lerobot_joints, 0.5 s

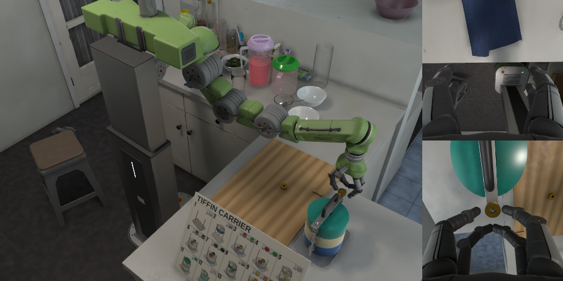R joints 84 45 33 34 120 147 -49, 147 -782 203, 0 0 -100, 7 100 0, 36, tips 17 -28 145, 18 24 146, -18 5 142, -18 -5 142. L joints 10 -25 88 54 71 -161 151, 459 263 151, 0 0 -100, 0 -100 0, 126, tips 18 74 147, 18 -74 147, -18 -74 147, -18 74 147. Torso joints 704. Base. Camera -818 -1088 1253, 54 52 -66, 66 -75 -5
{"right_j1.pos": 83.5, "right_j2.pos": 45.2, "right_j3.pos": 33.2, "right_j4.pos": 34.1, "right_j5.pos": 120.4, "right_j6.pos": 147.3, "right_j7.pos": -49.2, "right_grip.pos": 29, "right_thumb_x.pos": 16.9, "right_thumb_y.pos": -28.1, "right_thumb_z.pos": 145.4, "right_index_x.pos": 18.4, "right_index_y.pos": 24.2, "right_index_z.pos": 146.3, "right_middle_x.pos": -18.4, "right_middle_y.pos": 4.7, "right_middle_z.pos": 141.9, "right_ring_x.pos": -18.4, "right_ring_y.pos": -5.2, "right_ring_z.pos": 142.1, "left_j1.pos": 10.0, "left_j2.pos": -24.7, "left_j3.pos": 88.4, "left_j4.pos": 53.7, "left_j5.pos": 71.3, "left_j6.pos": -160.8, "left_j7.pos": 151.2, "left_grip.pos": 100, "left_thumb_x.pos": 18.4, "left_thumb_y.pos": 74.0, "left_thumb_z.pos": 146.6, "left_index_x.pos": 18.4, "left_index_y.pos": -74.1, "left_index_z.pos": 146.5, "left_middle_x.pos": -18.4, "left_middle_y.pos": -74.1, "left_middle_z.pos": 146.5, "left_ring_x.pos": -18.4, "left_ring_y.pos": 74.1, "left_ring_z.pos": 146.5, "t1.pos": 703.5, "forward.pos": 0.0, "left.pos": 0.0, "turn_left.pos": 0.0}

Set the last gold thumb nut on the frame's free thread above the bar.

{"right_j1.pos": 83.5, "right_j2.pos": 45.3, "right_j3.pos": 32.8, "right_j4.pos": 34.2, "right_j5.pos": 120.4, "right_j6.pos": 147.1, "right_j7.pos": -48.6, "right_grip.pos": 37, "right_thumb_x.pos": 17.9, "right_thumb_y.pos": -31.8, "right_thumb_z.pos": 146.9, "right_index_x.pos": 18.4, "right_index_y.pos": 31.8, "right_index_z.pos": 146.9, "right_middle_x.pos": -18.4, "right_middle_y.pos": -19.1, "right_middle_z.pos": 127.2, "right_ring_x.pos": -18.4, "right_ring_y.pos": 18.6, "right_ring_z.pos": 127.4, "left_j1.pos": 10.0, "left_j2.pos": -24.7, "left_j3.pos": 88.4, "left_j4.pos": 53.7, "left_j5.pos": 71.3, "left_j6.pos": -160.8, "left_j7.pos": 151.2, "left_grip.pos": 100, "left_thumb_x.pos": 18.4, "left_thumb_y.pos": 74.0, "left_thumb_z.pos": 146.6, "left_index_x.pos": 18.4, "left_index_y.pos": -74.1, "left_index_z.pos": 146.5, "left_middle_x.pos": -18.4, "left_middle_y.pos": -74.1, "left_middle_z.pos": 146.5, "left_ring_x.pos": -18.4, "left_ring_y.pos": 74.1, "left_ring_z.pos": 146.5, "t1.pos": 703.5, "forward.pos": 0.0, "left.pos": 0.0, "turn_left.pos": 0.0}
